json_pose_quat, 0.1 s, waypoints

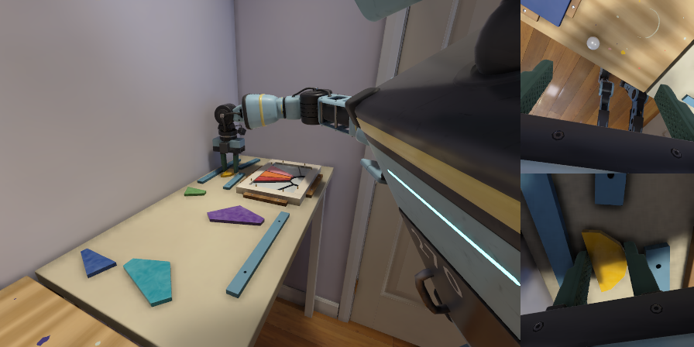R 500 -632 18, 0 0 -100, -97 24 0, 36. L 523 207 272, 0 0 -100, 0 -100 0, 110. Base. Camera 306 192 336, 9 -92 -37, -100 -9 -1
{"right": {"position": [0.500, -0.632, 0.018], "rotation": [0.001, 0.616, -0.787, 0.001], "gripper": 0.036}, "left": {"position": [0.523, 0.207, 0.272], "rotation": [0.001, 1.000, 0.001, 0.000], "gripper": 0.110}, "base": [0.000, 0.000, 0.000]}

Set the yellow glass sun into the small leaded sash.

{"right": {"position": [0.501, -0.632, 0.018], "rotation": [0.002, 0.614, -0.789, -0.001], "gripper": 0.030}}
